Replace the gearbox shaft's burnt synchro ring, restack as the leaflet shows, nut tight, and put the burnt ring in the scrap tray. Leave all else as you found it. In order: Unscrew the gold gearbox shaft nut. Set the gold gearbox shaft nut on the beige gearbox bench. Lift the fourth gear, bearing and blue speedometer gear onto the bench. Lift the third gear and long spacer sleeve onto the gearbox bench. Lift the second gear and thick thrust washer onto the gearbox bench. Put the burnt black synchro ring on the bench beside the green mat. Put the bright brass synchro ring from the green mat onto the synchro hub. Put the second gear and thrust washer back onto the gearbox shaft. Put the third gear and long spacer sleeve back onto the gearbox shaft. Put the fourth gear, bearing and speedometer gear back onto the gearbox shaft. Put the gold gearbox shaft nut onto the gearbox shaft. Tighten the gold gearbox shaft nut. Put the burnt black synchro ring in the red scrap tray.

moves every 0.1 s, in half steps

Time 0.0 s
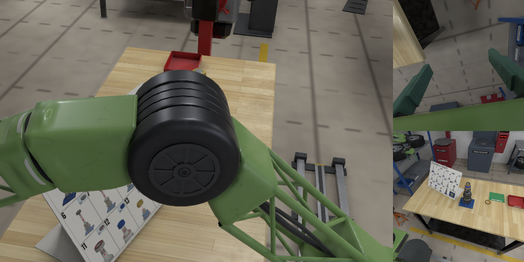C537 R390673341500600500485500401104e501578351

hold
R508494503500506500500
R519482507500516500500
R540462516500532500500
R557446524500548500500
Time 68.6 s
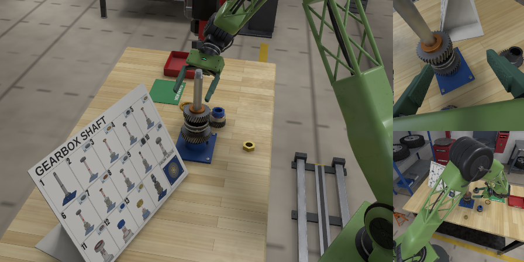C537 R502685544466554424409499541097e571568527

R563462456
R537486451
R510512445
R486532441
R478536442
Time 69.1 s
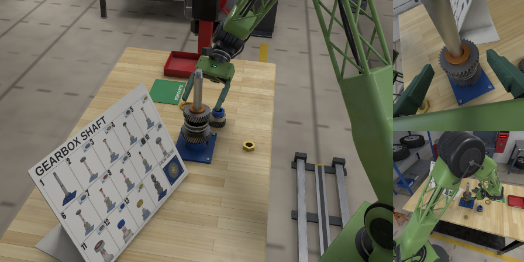C537 R509685529466554423408499540097e575561519

R478532455
R486524468
R494512483
hold
hold
hold
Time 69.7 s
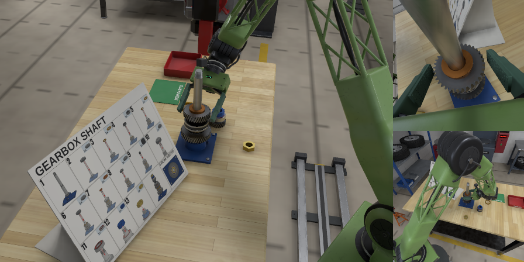C537 R506689523466554423408500540097e571562517

hold
R500500500500500500460
R500500500500500500460
R500500500500500500460
R500500500500500500460
R500500500500500500460
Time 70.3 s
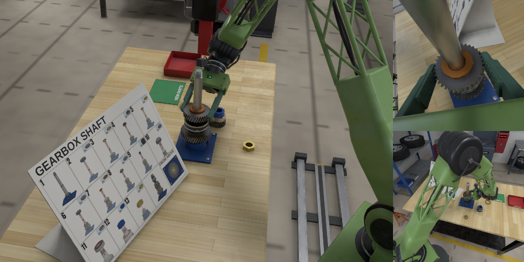C537 R506689523466554423408500540077e571562517

R500500500500500500490
R500500500500500500490
R500500500500500500490
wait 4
R500486500
R500470500
R500452500
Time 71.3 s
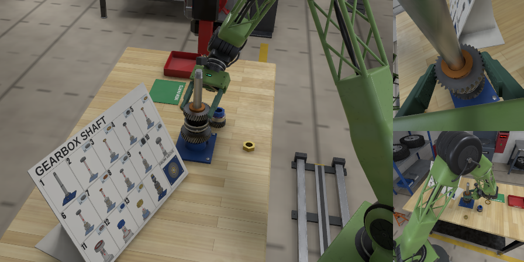C537 R506686523466555423408500540077e572561516

R500438500
R500426500
R502414500
R502410502
R500408500498500500500
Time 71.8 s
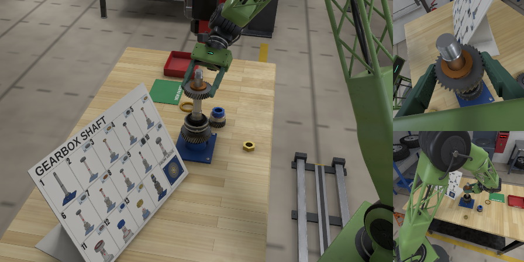C537 R506667523467555423408500540077e580552506

R498408500
R500410500
R502416498
R505424493
R513444478
